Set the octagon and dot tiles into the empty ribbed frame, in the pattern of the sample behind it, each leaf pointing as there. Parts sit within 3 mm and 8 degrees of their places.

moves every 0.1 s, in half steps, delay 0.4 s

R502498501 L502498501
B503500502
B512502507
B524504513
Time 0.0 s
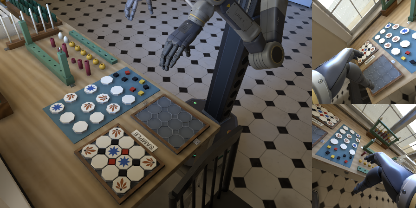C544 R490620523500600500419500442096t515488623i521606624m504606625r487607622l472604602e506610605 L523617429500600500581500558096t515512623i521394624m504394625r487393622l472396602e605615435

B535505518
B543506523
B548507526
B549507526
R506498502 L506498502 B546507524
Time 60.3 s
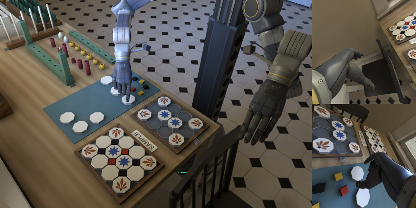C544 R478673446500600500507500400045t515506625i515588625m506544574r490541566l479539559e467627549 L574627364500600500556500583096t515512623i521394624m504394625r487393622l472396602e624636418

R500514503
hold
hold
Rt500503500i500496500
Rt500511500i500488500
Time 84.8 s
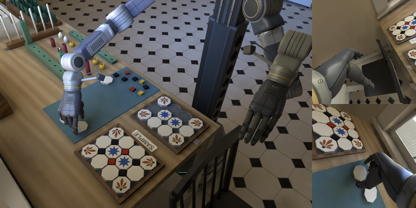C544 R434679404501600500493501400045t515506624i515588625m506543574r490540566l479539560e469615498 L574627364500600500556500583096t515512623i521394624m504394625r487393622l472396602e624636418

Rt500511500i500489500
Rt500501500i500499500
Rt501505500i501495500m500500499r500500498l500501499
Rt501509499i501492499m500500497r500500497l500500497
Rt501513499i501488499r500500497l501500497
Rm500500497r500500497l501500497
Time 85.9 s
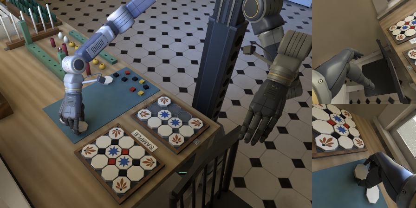C544 R434681405501600500493500400033t515513624i515580625m506543570r490540563l479539556e470615497 L574627364500600500556500583096t515512623i521394624m504394625r487393622l472396602e624636418

R557454527500498500500m500500497r500501498l500501498e474514561
R580468535e484526565
R594484538500498500500e496532560
R601494539500496500500m500501498r499501499l500501499e502532552
R601496539e508532544
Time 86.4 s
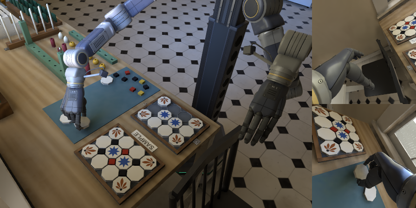C544 R437675405500600500493500400033t515513624i515579625m507543566r490540559l479540553e467615503 L574627364500600500556500583096t515512623i521394624m504394625r487393622l472396602e624636418

R598498539e512532537
R598498539501498499500t501512499m500501500r500501499e515530531
R598498539501496499500e519530526
R598498539e522530524
R598500539500496500500e523528519
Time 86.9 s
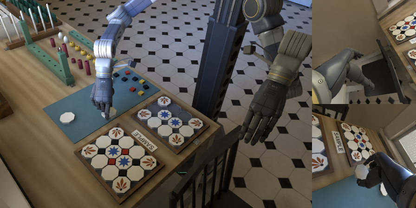C544 R465671416499600500495500400033t515513624i515579625m507544563r490542557l478541551e465624519 L574627364500600500556500583096t515512623i521394624m504394625r487393622l472396602e624636418

R597502540e526528516
R588506535
R574512530501498499500
R553516523
R530516515
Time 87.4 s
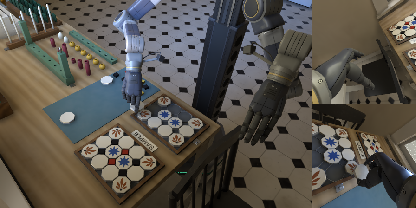C544 R492671427499600500498500400034t515513625i515579625m507545563r490542556l478542551e471633527 L574627364500600500556500583096t515512623i521394624m504394625r487393622l472396602e624636418

R514510508
hold
hold
hold
hold
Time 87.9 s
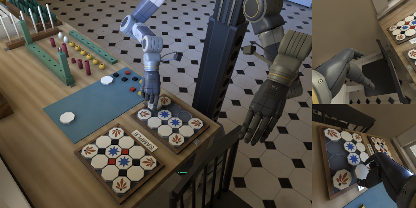C544 R507674433500600501499501400034t515513625i515579625m507545563r490542556l478542551e478639530 L574627364500600500556500583096t515512623i521394624m504394625r487393622l472396602e624636418

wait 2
R500504503
R500512503497498500500
R500516503
R500516503
R500514503
R500510503t501509499i500491499
Rt500503500i500497500
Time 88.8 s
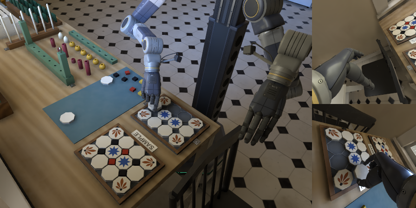C544 R507676432500600500500500400034t515513625i515579625m507545563r490542556l478542551e479640531 L574627364500600500556500583096t515512623i521394624m504394625r487393622l472396602e624636418

Rt500499500i500501500
Rt500498500i501502500
Rt500497500i500503500
Rt500496500i500504500
Rt500494500i500506500m500499505r500499502l500500503
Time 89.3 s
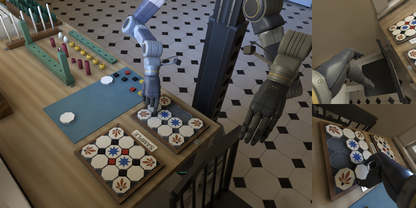C544 R507679433500600500500500400034t515513625i515580625m507545563r490542556l478542551e480641532 L574627364500600500556500583096t515512623i521394624m504394625r487393622l472396602e624636418

Rt500496500m500499506r500498506l500499503
Rm500500506r500500505l501498506
Rm500500506r500499503l500499503
R500498503m500499505r500500502l500500503
R499484501r500500502l500500502
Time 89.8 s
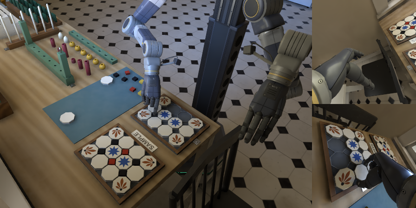C544 R507679433500600500500500400041t515509625i515584626m507545563r490542556l478542551e480641532 L574627364500600500556500583096t515512623i521394624m504394625r487393622l472396602e624636418

R493466502500502500500m500500502r500500502e483486489
R465460496500508500500r500500502e474480489
R432464490500514500500r500500502l500500501
R411478486500518500500r500500502
R401490485500522500500
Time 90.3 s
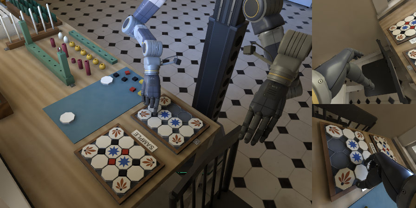C544 R507678432500600499500499400045t515506625i515588625m507543573r490541563l478540557e480641532 L574627364500600500556500583096t515512623i521394624m504394625r487393622l472396602e624636418

R398496485500524500500r500499501l501499501
R399498484500526500500e481480493
R399500484500528500500e481478488
R398498485499528501500e484480485
R399498484499528501500e484482482
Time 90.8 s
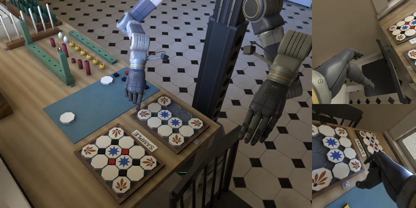C544 R488671429500600500486500401045t515506625i515588625m507544574r490541566l478540559e474636530 L574627364500600500556500583096t515512623i521394624m504394625r487393622l472396602e624636418

R399498484499528501500e484480476
R399498484499526501500e484476471
R399498484499526501500e485472466
R399500484499526501500e486470462
R402502486500522500500
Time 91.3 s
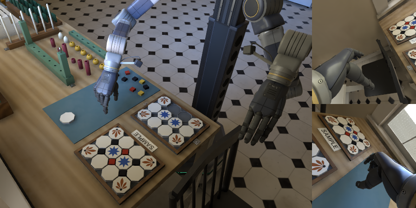C544 R460671424500600500461500408045t515506625i515588625m507544574r490540566l479539560e469631527 L574627364500600500556500583096t515512623i521394624m504394625r487393622l472396602e624636418

R412504488500518500500
R426506487499514501500
R449508493500510503500
R469508498500506503500
R486504500
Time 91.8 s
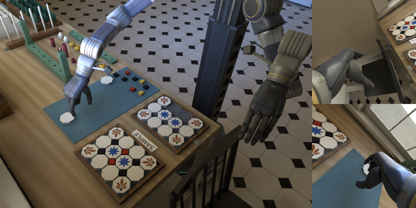C544 R432671419501600500440500420045t515506625i515588625m507544574r490540566l479539560e465623517 L574627364500600500556500583096t515512623i521394624m504394625r487393622l472396602e624636418

hold
hold
hold
hold
R500512503500502500500
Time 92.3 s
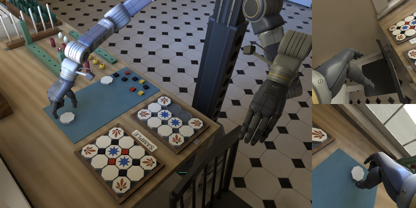C544 R419673417500600500434500425045t515506625i515588625m506544574r490540566l479539560e465618510 L574627364500600500556500583096t515512623i521394624m504394625r487393622l472396602e624636418

R500526500
R500530500499502499500
R501526501
R501520501
R500514503
hold
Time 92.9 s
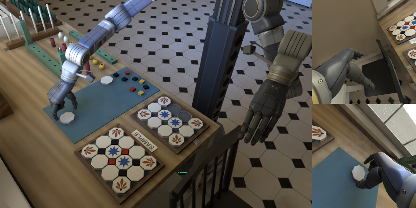C544 R419676417500600500433500426045t515506625i515588625m506544574r490540566l479539560e466619510 L574627364500600500556500583096t515512623i521394624m504394625r487393622l472396602e624636418

hold
Rt500503500i500496500
Rt500511500i500489500
Ri500489500
Rt500508500i500495500
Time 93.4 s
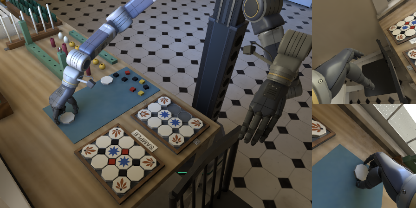C544 R419681417500600500433500426045t515506625i515588625m506544574r490540566l479539560e467621509 L574627364500600500556500583096t515512623i521394624m504394625r487393622l472396602e624636418

Rt500499500
Rt501503499i501493499m500500499r500500498l500500499
Rt501508499i501489499m500500497r500500497l500500497
Rt501511499i501489499r500500497l501500497
R503496503t500513499i501488499m500500497r500500497
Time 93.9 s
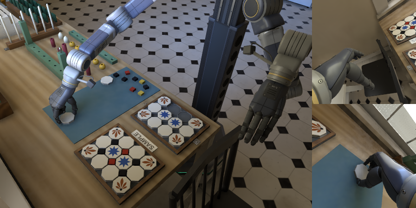C544 R419681417500600500433500426034t515513625i515580626m506544574r490540566l479539560e467621509 L574627364500600500556500583096t515512623i521394624m504394625r487393622l472396602e624636418

R503482503t500514499m500500497r500500497l501501497
R507466504500498500500t500513499m500500497r500500497
R533454506500494500500m500500497r500500497l500500498e486496523
R561452511500490500500m500500497r500500497l500500498
R585466515500486500500
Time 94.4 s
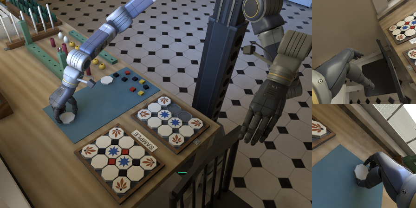C544 R419681417500600500433500426034t515512624i515578626m507544571r490540563l479539557e467621509 L574627364500600500556500583096t515512623i521394624m504394625r487393622l472396602e624636418

R598484516500484500500m500500497r500501498l500501498
R602494518500482500500
R602498518501480499500e513526527
R604500516501478499500t501513499m500501498r499501499l500501499e512520522
R602500515500478500500
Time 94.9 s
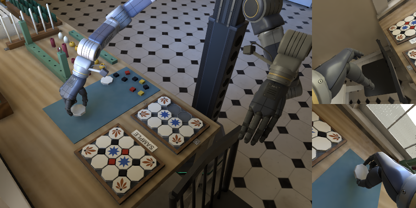C544 R434671419500600499439499420034t515512624i515578626m507544566r490540559l479540553e465623516 L574627364500600500556500583096t515512623i521394624m504394625r487393622l472396602e624636418

R601500516500478500500
R602498518501478499500r500501499
R602498518501478499500e513514507
R602500515501476499500e511512505
R602500515500476500500e514514500
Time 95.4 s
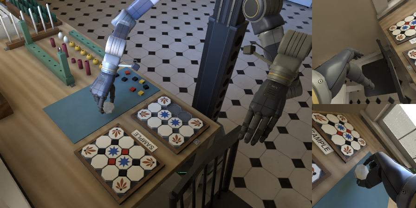C544 R462671423499600499456499410034t515513625i515578626m507545563r490541557l478541551e470631524 L574627364500600500556500583096t515512623i521394624m504394625r487393622l472396602e624636418

R604498516500478500500e517514497
R602498518500480497500e515512493
R601498516500480497500
R601500516500482500500
R598502516500482500500
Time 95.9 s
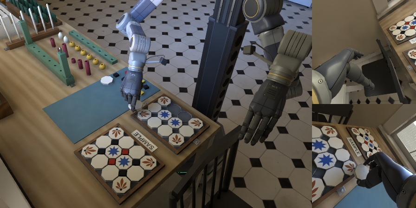C544 R490671427499600500477500403034t515513625i515579626m507545563r490542556l478541551e474636527 L574627364500600500556500583096t515512623i521394624m504394625r487393622l472396602e624636418

R589508517500486500500
R574514513500490500500e517508483
R551516510501492499500
R530514506
R513506504499498499500
